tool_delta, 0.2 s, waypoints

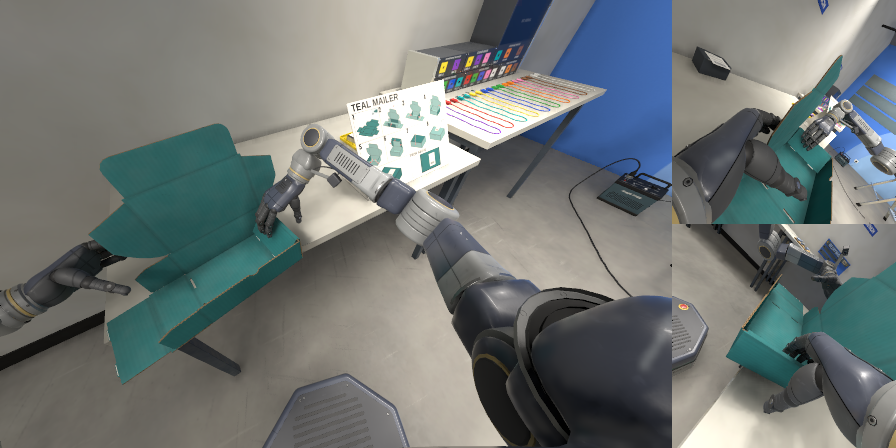R -142 460 408, -12 99 -6, -76 -13 -64, 80, tips 15 0 126, 21 94 126, 4 97 126, -12 93 121, -28 93 107. L -396 375 238, 95 23 20, 18 12 -98, 96, tips 15 12 123, 21 -106 124, 4 -106 125, -13 -107 121, -28 -103 103. Base. Camera 1295, 0 74 67, 100 0 0

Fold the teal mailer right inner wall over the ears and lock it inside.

R498498508499504493495t500502500i500495500m500498499r500499500l500498501 L500500500500500500499t500500500i500500500m500501500r500500500l500498500 B500500500
